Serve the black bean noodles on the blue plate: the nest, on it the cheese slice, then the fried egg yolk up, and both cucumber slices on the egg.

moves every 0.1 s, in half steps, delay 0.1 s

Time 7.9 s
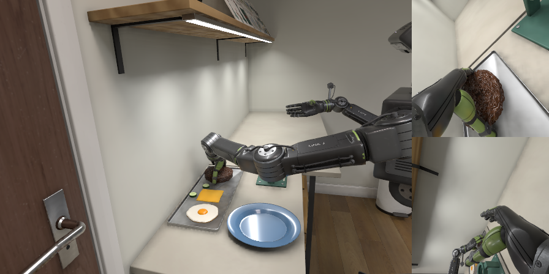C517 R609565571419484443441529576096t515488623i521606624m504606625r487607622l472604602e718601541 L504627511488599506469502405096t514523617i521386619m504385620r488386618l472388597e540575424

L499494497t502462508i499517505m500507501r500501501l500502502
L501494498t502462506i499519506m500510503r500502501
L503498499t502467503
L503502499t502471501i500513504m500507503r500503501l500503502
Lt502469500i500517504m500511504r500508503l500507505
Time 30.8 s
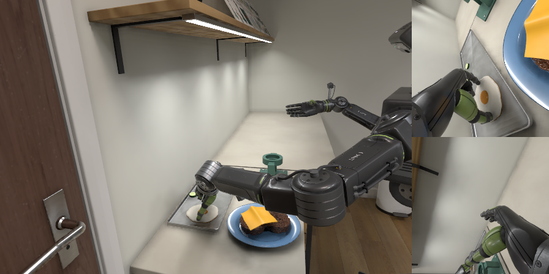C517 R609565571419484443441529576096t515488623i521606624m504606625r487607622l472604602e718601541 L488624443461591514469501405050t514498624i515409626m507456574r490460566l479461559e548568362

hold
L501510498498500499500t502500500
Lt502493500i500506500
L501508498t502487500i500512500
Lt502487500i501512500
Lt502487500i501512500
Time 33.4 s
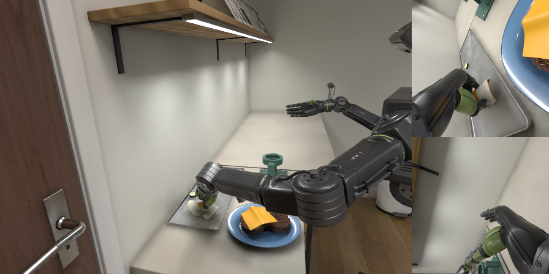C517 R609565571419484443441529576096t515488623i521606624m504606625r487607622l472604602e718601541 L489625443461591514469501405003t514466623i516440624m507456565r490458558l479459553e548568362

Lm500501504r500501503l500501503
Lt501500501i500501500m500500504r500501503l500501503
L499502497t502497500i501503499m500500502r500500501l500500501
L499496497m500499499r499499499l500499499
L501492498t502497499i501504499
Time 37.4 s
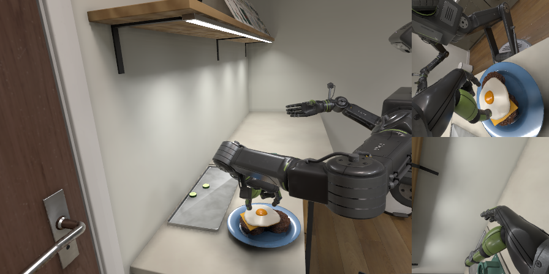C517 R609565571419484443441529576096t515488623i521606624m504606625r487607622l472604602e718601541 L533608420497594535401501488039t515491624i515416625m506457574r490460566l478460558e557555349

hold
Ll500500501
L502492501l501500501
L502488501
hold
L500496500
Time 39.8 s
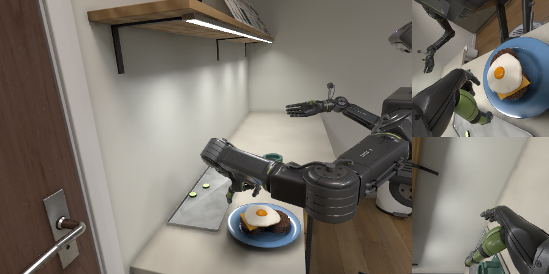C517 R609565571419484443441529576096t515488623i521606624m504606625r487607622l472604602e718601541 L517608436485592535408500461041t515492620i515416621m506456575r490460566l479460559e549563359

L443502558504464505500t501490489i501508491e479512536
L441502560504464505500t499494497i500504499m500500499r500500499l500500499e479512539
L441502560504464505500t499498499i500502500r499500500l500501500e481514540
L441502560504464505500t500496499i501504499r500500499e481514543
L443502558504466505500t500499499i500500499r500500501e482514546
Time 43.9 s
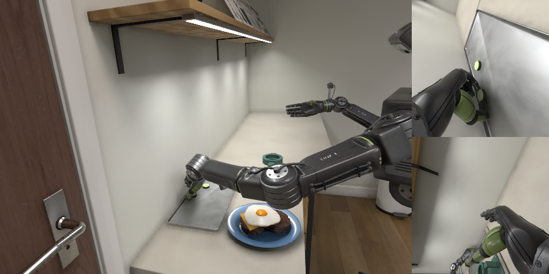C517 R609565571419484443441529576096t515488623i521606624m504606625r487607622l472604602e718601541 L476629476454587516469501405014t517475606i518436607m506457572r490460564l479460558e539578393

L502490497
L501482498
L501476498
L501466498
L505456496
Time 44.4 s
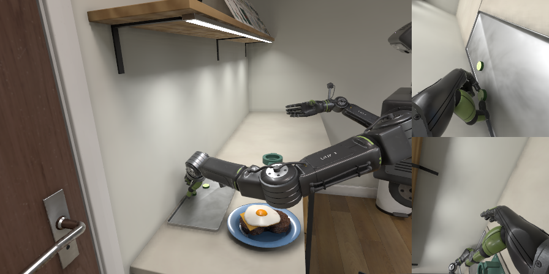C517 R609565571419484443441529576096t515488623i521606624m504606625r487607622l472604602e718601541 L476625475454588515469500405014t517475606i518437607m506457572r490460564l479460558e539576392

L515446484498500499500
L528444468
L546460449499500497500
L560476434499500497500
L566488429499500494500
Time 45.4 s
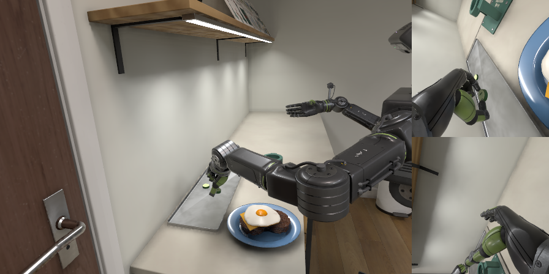C517 R609565571419484443441529576096t515488623i521606624m504606625r487607622l472604602e718601541 L502611447458590513469499405014t517475606i518437607m506457572r490460564l479460558e553559353

L566494429
L563496429498500496500
L559498436
L552504443499500494500
L536512459
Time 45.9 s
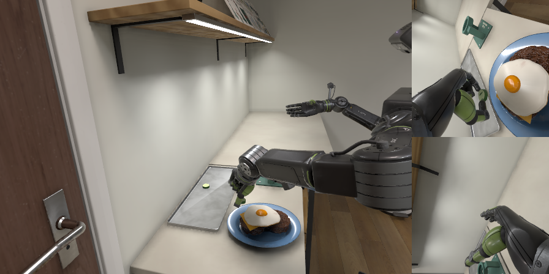C517 R609565571419484443441529576096t515488623i521606624m504606625r487607622l472604602e718601541 L519611428460591512470499405014t517475606i518437607m506457572r490460564l479460558e569544339

L522522474
L512526486
L505522496
L499516502
L499510502
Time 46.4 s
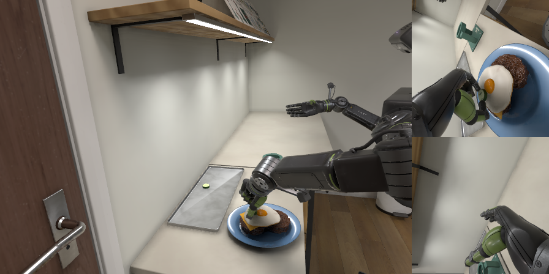C517 R609565571419484443441529576096t515488623i521606624m504606625r487607622l472604602e718601541 L524616423462592512470500405014t517475606i518437607m506457572r490460564l479460558e571542338

L500504500
hold
hold
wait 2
L499500502
hold
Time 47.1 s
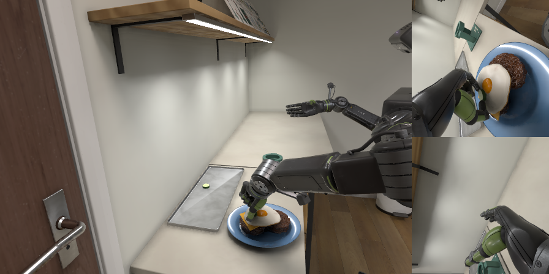C517 R609565571419484443441529576096t515488623i521606624m504606625r487607622l472604602e718601541 L524617423462592512470500405014t517475606i518437607m506457572r490460564l479460558e570543338

hold
hold
Li500501500
Lt500502500i500496500m500500501r500500501l500500501
Lt500504500i499491500m500500502r500500502
Lt500504500i499490500l500500502
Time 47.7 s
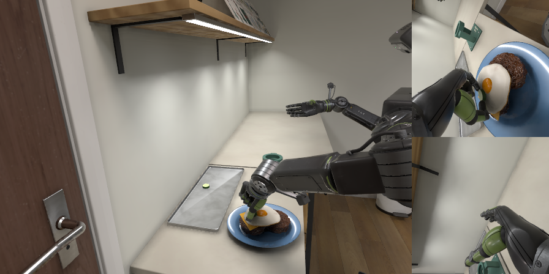C517 R609565571419484443441529576096t515488623i521606624m504606625r487607622l472604602e718601541 L524618423462592512470500405017t517477606i518433607m506457572r490460565l478460558e570543338

Lm500500502
hold
L499496502
L499494502
L500488500
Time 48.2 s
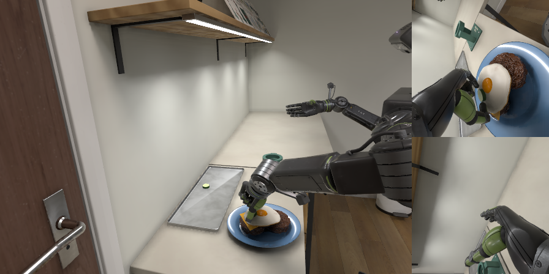C517 R609565571419484443441529576096t515488623i521606624m504606625r487607622l472604602e718601541 L523617423462592512470500405023t517480606i517426608m506457574r490460566l478460560e570543338

L502478501
L502476501
hold
hold
hold
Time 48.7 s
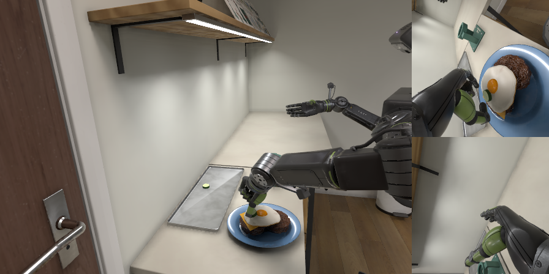C517 R609565571419484443441529576096t515488623i521606624m504606625r487607622l472604602e718601541 L524613423462592512470500405023t517480606i517426608m506457574r490460566l478460560e571542338

L491490521
L479480543
L467484565499500497500
L463494578498500496500
L458498585498500496500
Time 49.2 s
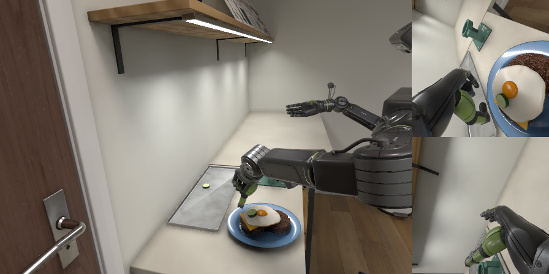C517 R609565571419484443441529576096t515488623i521606624m504606625r487607622l472604602e718601541 L517611436463592511469499405023t517480606i517426608m506457574r490460566l478460560e561551345

L456498588499500497500e435568570
L458498590499500497500e440556580
L459498588499500497500
L458500590499500497500
L457498587499500497500
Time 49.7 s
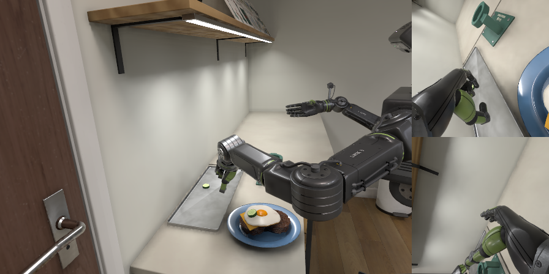C517 R609565571419484443441529576096t515488623i521606624m504606625r487607622l472604602e718601541 L505612461467594510469500405023t517480606i517426608m506457574r490460566l478460560e545567368

L457498587499502497500
L459500588499502497500
L460504586499500497500
L462512580
L468530563500500500500
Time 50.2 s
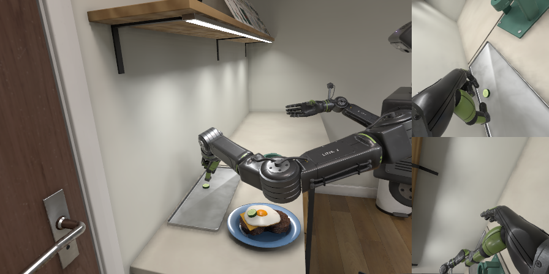C517 R609565571419484443441529576096t515488623i521606624m504606625r487607622l472604602e718601541 L493614485471595509468500405023t517480606i517426608m506457574r490460566l478460560e537573396

L480544542498500499500
L490546519
L497540505502500501500
L499524497
hold
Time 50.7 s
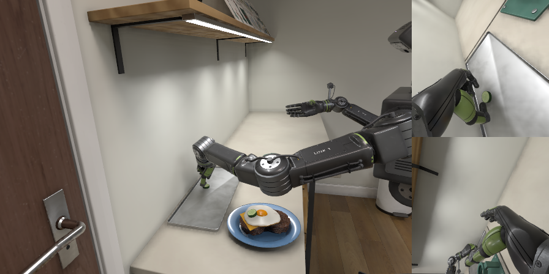C517 R609565571419484443441529576096t515488623i521606624m504606625r487607622l472604602e718601541 L490625491472596509468500405023t517480606i517426608m506457574r490460566l478460560e538577405

hold
hold
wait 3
L502496497
hold
hold
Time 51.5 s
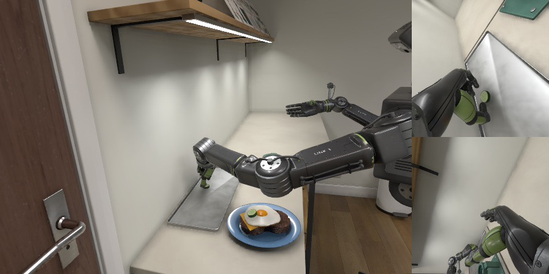C517 R609565571419484443441529576096t515488623i521606624m504606625r487607622l472604602e718601541 L490624491472596509468500405023t517480606i517426608m506457574r490460566l478460560e538577405

hold
L494510501
L489522502500498500500
L494526501
L500520500
L501510498
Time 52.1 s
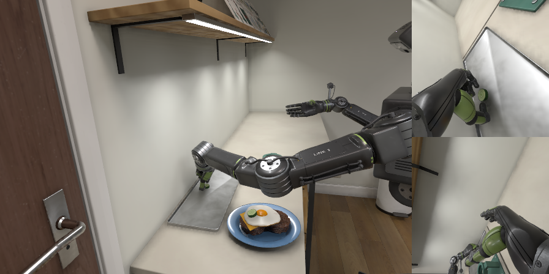C517 R609565571419484443441529576096t515488623i521606624m504606625r487607622l472604602e718601541 L489629491472596509469500405023t517480606i517426607m506457574r490460566l478460560e539578407

hold
hold
Lt500494500i500505501
Lt500488500i501511501
Li501511501
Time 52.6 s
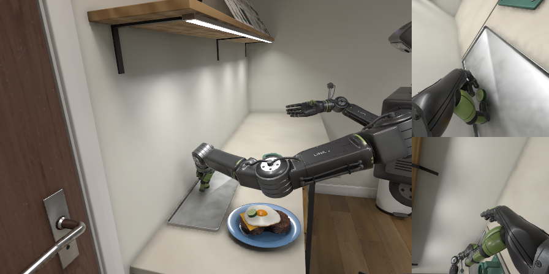C517 R609565571419484443441529576096t515488623i521606624m504606625r487607622l472604602e718601541 L489629492472596510469500405016t517475606i517431607m506457574r490460566l478460560e539579407

Lt501492500i501504500
L499504494498500499500t501498500
Lt500506499i500502499m500500499r500500499l501500499
Lt500506499i500503500m500500498r500500498
L502504497t500504500i500504500l500500498
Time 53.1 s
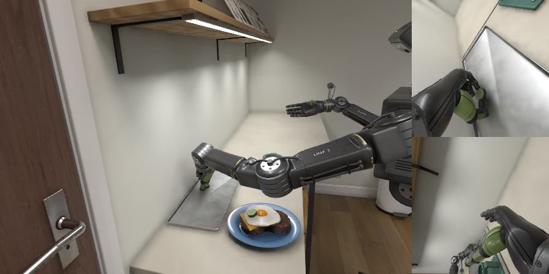C517 R609565571419484443441529576096t515488623i521606624m504606625r487607622l472604602e718601541 L489629491472596509469500405014t517475606i518434607m506457573r490460565l479460559e539578408

Lm500500498
Ll500500499
Lr500499499
hold
L501498496
L501490496
L501484496
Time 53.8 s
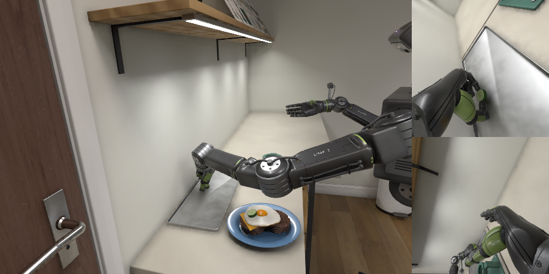C517 R609565571419484443441529576096t515488623i521606624m504606625r487607622l472604602e718601541 L489629491473596509469500405014t517476607i518436607m506457571r490459563l479460557e539578407

L501478498t500499500
L502464497
L504452493
L515444481
L529442464
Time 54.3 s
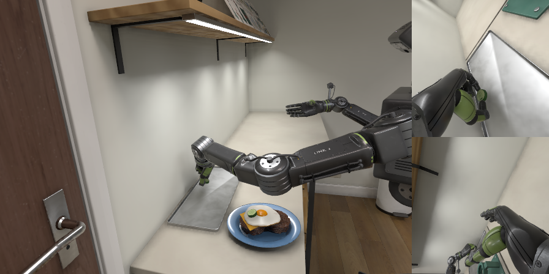C517 R609565571419484443441529576096t515488623i521606624m504606625r487607622l472604602e718601541 L489620490472596509469500405014t517475607i518436608m506457571r490459563l479460557e538574403

L541458441
L555478424499500497500
L560490417
L561494415
L562496416
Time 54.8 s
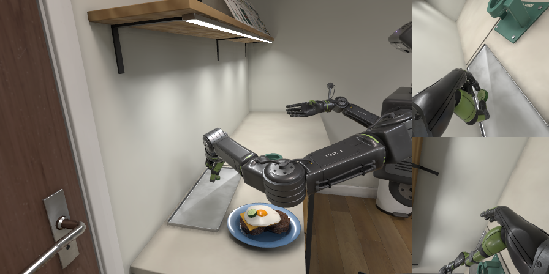C517 R609565571419484443441529576096t515488623i521606624m504606625r487607622l472604602e718601541 L503612472473596509469500405014t517475607i518436608m506457571r490459563l479460557e541570377

L562498416499502497500
L561498418
L561496418499500497500
L561494418
L561496415499500497500
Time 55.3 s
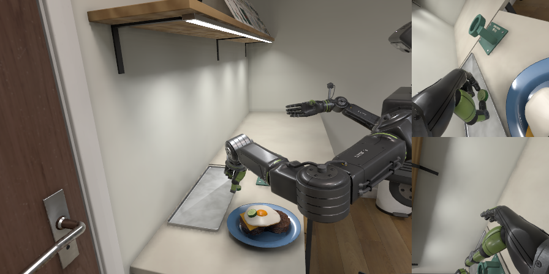C517 R609565571419484443441529576096t515488623i521606624m504606625r487607622l472604602e718601541 L519611449473596508469500405014t517475607i518436608m506457571r490459563l479460557e553559352

L561496415498500496500
L560496420e569434443
L556500427e571442451
L547504435e564454461
L534512453
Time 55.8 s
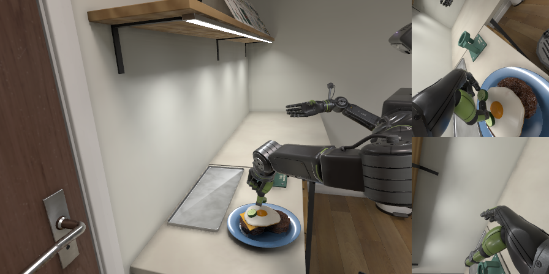C517 R609565571419484443441529576096t515488623i521606624m504606625r487607622l472604602e718601541 L536611427474596508469500405014t517475607i518436608m506457571r490459563l479460557e572541337

L521524468
L510528485
L502524497
L500518500
L500510500
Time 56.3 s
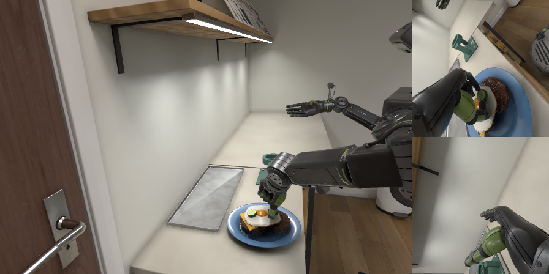C517 R609565571419484443441529576096t515488623i521606624m504606625r487607622l472604602e718601541 L540617421475597508469500405014t517475607i518436608m506457571r490459563l479460557e575540336

hold
hold
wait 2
L499500502
L499502502
hold
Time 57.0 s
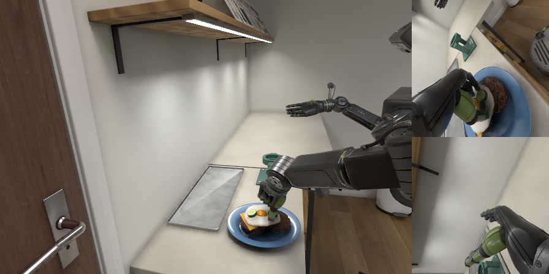C517 R609565571419484443441529576096t515488623i521606624m504606625r487607622l472604602e718601541 L540618421475597508469500405013t517475607i518436608m506457571r490459563l479460557e574540336

L501500503
hold
hold
hold
Lt500501500i500499500m500500501r500500501l500500501
Lt499503500i499494500m500500502r500500502
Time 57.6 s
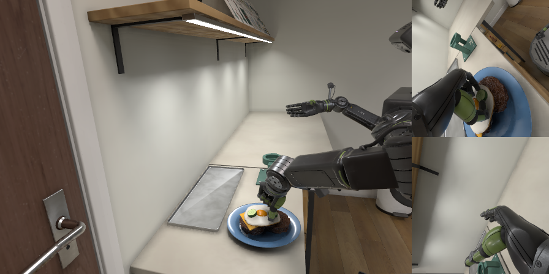C517 R609565571419484443441529576096t515488623i521606624m504606625r487607622l472604602e718601541 L540618422475597508469500405013t517475607i518436608m506457571r490459563l479460557e574540336

Lt499505500i499491500l500500502
Li499492500m500500502
Lt500504500r500501501
hold
hold
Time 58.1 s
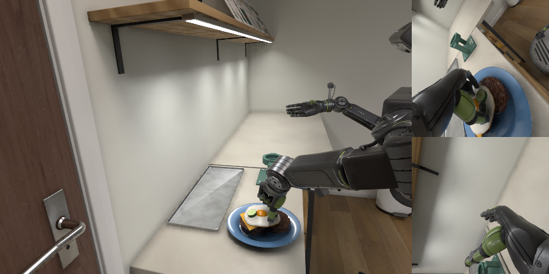C517 R609565571419484443441529576096t515488623i521606624m504606625r487607622l472604602e718601541 L540618422475597508469500405024t516480606i516427608m506457574r490460566l479460559e574540336

hold
L500496500
L500492500
L500482500
L500470500t500499500
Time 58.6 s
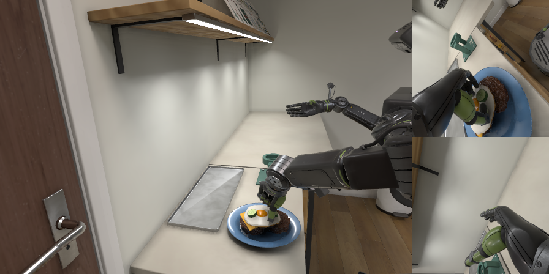C517 R609565571419484443441529576096t515488623i521606624m504606625r487607622l472604602e718601541 L540617422475597508469499405025t517481606i516426608m506457574r490460566l479460559e575539336

L499452497
L499436490
L501432469
L503434449e558490478
L502444432
